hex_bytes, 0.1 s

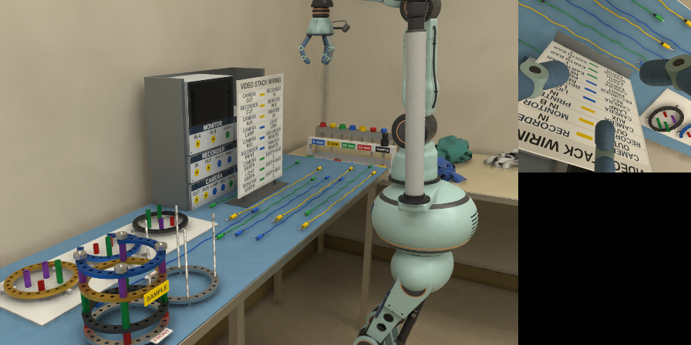R 212 100 1747, 0 100 0, -51 0 -86, 61, tips 0 -38 140, 33 19 140, -33 19 140. Base. Camera 606, 0 28 96, 100 0 0

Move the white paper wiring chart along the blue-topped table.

80080080080080080092580080080080080080080080080085776E80C
